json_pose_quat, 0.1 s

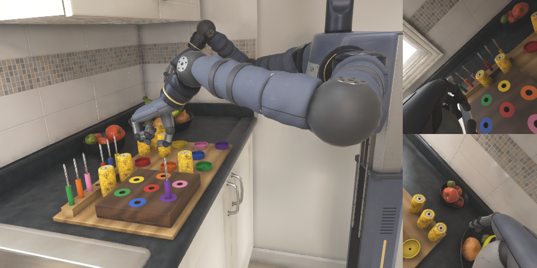R 543 -284 247, 0 0 -100, 100 0 0, 96, tips 15 -12 123, 23 106 124, 6 106 125, -10 40 66, -21 39 60. L 539 271 182, 10 -1 -99, -95 29 -10, 6, tips 18 -32 106, 18 -62 108, 6 -43 72, -9 -40 63, -21 -39 56. Base. Camera 353 971 437, 9 -95 -31, -100 -8 -6
{"right": {"position": [0.543, -0.284, 0.247], "rotation": [0.000, 0.707, 0.707, 0.000], "gripper": 0.096, "thumb": [0.015, -0.012, 0.123], "index": [0.023, 0.106, 0.124], "middle": [0.006, 0.106, 0.125], "ring": [-0.010, 0.040, 0.066], "little": [-0.021, 0.039, 0.060]}, "left": {"position": [0.539, 0.271, 0.182], "rotation": [0.040, -0.594, 0.803, -0.033], "gripper": 0.006, "thumb": [0.018, -0.032, 0.106], "index": [0.018, -0.062, 0.108], "middle": [0.006, -0.043, 0.072], "ring": [-0.009, -0.040, 0.063], "little": [-0.021, -0.039, 0.056]}, "base": [0.000, 0.000, 0.000]}

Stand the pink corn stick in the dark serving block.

{"right": {"position": [0.544, -0.284, 0.246]}, "left": {"position": [0.587, 0.257, 0.184], "rotation": [0.035, -0.544, 0.837, -0.038], "middle": [0.006, -0.043, 0.074], "ring": [-0.010, -0.040, 0.064], "little": [-0.021, -0.039, 0.057]}}
